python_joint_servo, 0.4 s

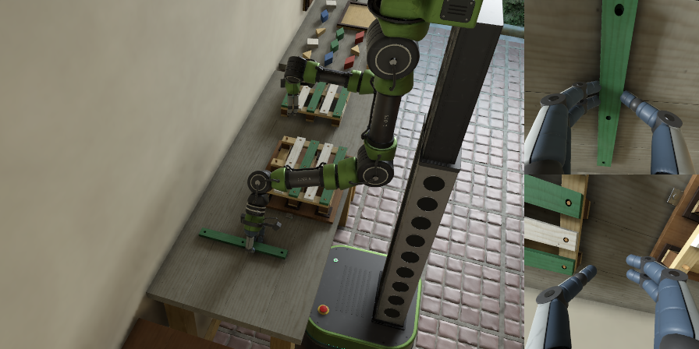R joints 0 -9 101 -38 -79 -107, 429 -287 956, 0 0 -100, -35 94 0, 42, tips 0 -30 146, 12 29 147, -12 29 146. L joints 9 -8 85 -41 -73 -90, 388 340 866, 0 0 -100, 4 100 0, 25, tips 0 20 143, 12 -22 146, -12 -22 146. Torso joints 837. Base. Camera 60 1357 2231, 20 -68 -70, -96 -29 0
right.servo_j([0.000, -0.155, 1.770, -0.659, -1.378, -1.876])
right.gripper.move(0.042)
right.move_thumb(0.000, -0.030, 0.146)
right.move_index(0.012, 0.029, 0.147)
right.move_middle(-0.012, 0.029, 0.146)
left.servo_j([0.162, -0.146, 1.492, -0.717, -1.269, -1.576])
left.gripper.move(0.025)
left.move_thumb(0.000, 0.020, 0.143)
left.move_index(0.012, -0.022, 0.146)
left.move_middle(-0.012, -0.022, 0.146)
torso.move(0.837)
base.move(0.000, 0.000, 0.000)

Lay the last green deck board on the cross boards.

right.servo_j([0.001, -0.157, 1.774, -0.658, -1.378, -1.877])
right.move_thumb(0.000, -0.030, 0.145)
right.move_middle(-0.012, 0.028, 0.146)
left.servo_j([0.149, -0.201, 1.677, -0.687, -1.310, -1.737])
left.gripper.move(0.010)
left.move_thumb(0.000, -0.009, 0.129)
left.move_index(0.012, 0.004, 0.136)
left.move_middle(-0.012, 0.004, 0.136)
